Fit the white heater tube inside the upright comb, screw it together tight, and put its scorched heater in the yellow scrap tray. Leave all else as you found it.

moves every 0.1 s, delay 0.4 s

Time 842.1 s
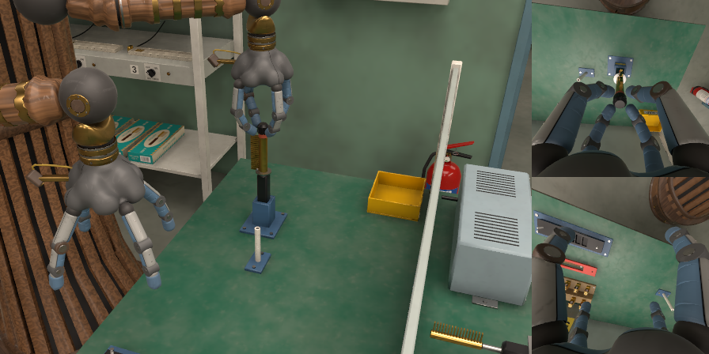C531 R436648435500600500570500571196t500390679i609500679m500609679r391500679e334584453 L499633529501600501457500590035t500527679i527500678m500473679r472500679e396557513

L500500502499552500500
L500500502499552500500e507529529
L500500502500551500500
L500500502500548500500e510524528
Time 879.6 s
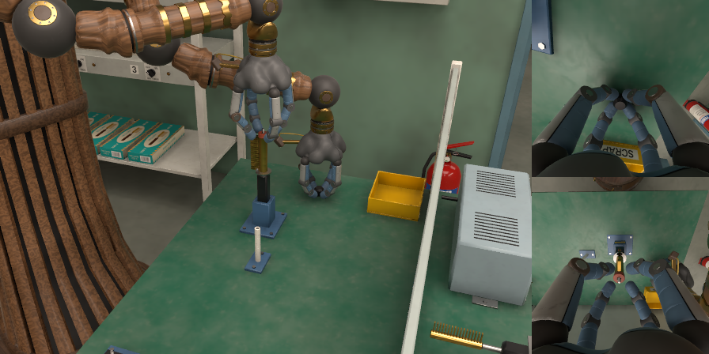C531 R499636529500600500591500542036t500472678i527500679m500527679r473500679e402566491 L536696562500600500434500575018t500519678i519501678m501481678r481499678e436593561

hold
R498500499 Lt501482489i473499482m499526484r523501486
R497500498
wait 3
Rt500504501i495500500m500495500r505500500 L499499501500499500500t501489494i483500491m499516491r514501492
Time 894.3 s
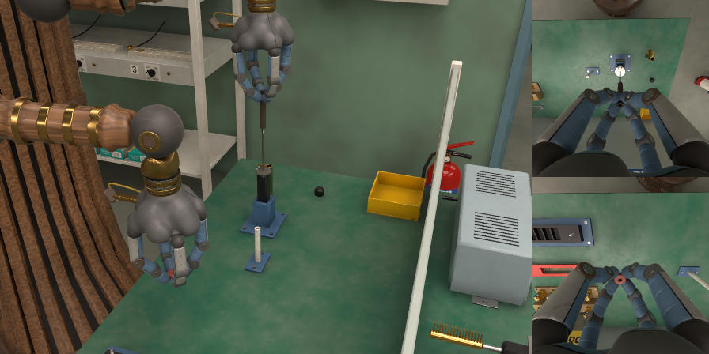C531 R459664438500600500591500542014t500483678i517500678m500516678r483499678e357581458 L500611529501600500459501591005t500512678i513500678m498487678r488501678e397555512

L555525520495500486500e529519513
L554529520495500485500e525523516
L552532519495500485500i474503482m503527481r527497481e523524518
L550534518495499485500e521525520
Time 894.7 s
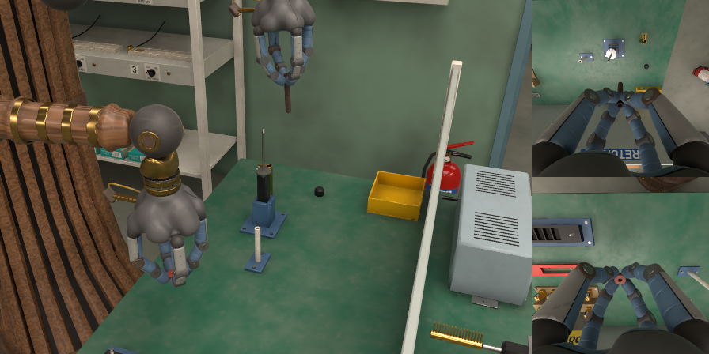C531 R459664438500600500591500542014t500483678i517500678m500516678r483499678e357581458 L515606534509600496459507591005t500512678i513500678m499487678r488501678e408549508

L549537518494499485500e520526522
L548539517494500485500e518527525
L546541517494500485500e517528527
L544543517494499485500e516528530
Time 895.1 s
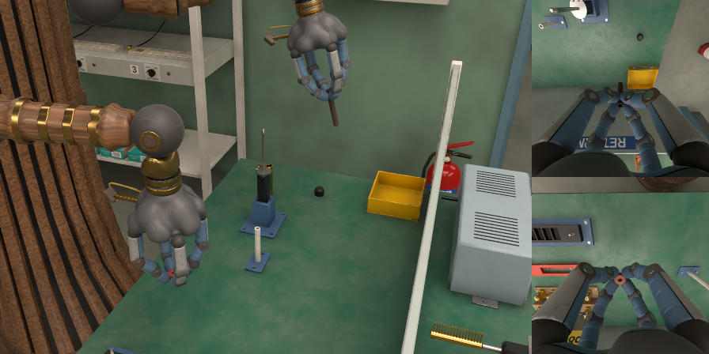C531 R459664438500600500591500542014t500483678i517500678m500516678r483499678e357581458 L540619541528595490462521590005t500512678i513500678m499487678r488501678e420557514

L542546516494499484500e515529532
L539549515495499484500e514529535
L534551513495500486500e513529538
L526551510495500488500e513526538
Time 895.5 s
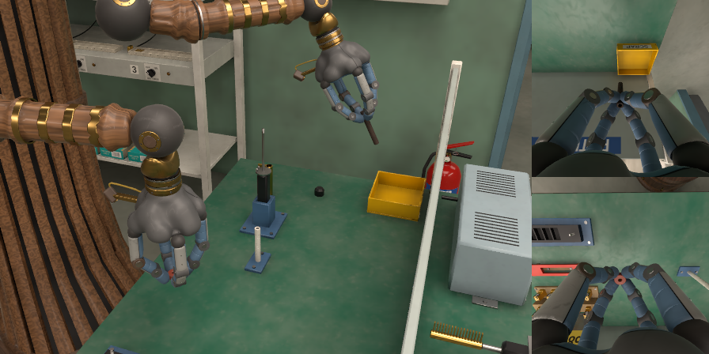C531 R459664438500600500591500542014t500483678i517500678m500516678r483499678e357581458 L562636548547587483467535588005t500512678i513500678m499487678r488501678e429568524

L517547508496499491500e509522535
L507535505498499494500t499483489i474504482m504527481r527496481e504518528
L500522502
L497510500
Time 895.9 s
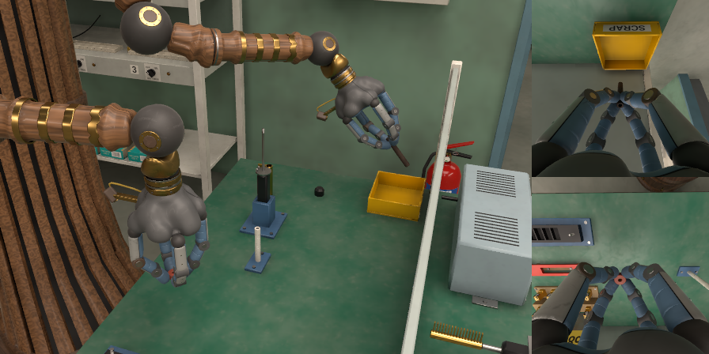C531 R459664438500600500591500542014t500483678i517500678m500516678r483499678e357581458 L579657553562575477475547585005t500512678i513500678m499487678r488501678e436580539

hold
Rr527498482
R499499500
hold
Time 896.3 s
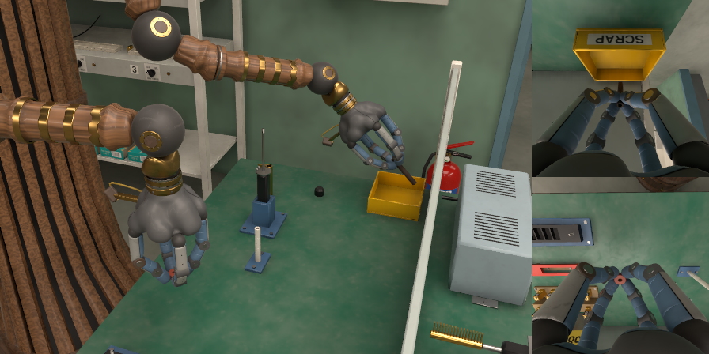C531 R459664439500600500591500542014t500483678i517500678m500516678r483499678e357581458 L583670555567570476477551583005t500512678i513500678m499487678r488500678e439587550

hold
L498499500
hold
hold
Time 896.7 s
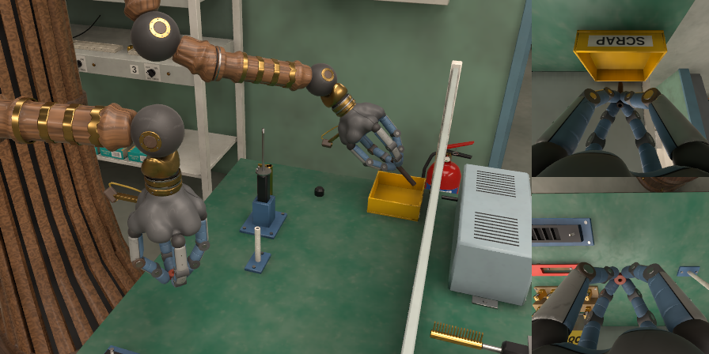C531 R459664438500600500591500542014t500483677i517500678m500517678r483500678e357581458 L583671555568570476477551583005t500512678i513500678m499487678r488500678e438587551

hold
L499507499
L500517499500501500500
L500522500
L499522501
L498517500e509500506
L498511501
